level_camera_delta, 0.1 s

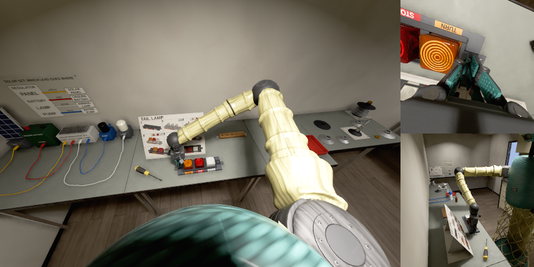R -133 764 466, 0 100 1, -99 0 -14, 9. Base. Head -22 46. Camera 806, 0 72 69, 100 0 0

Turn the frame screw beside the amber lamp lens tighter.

R501498501500501499515 B500500500 E500500
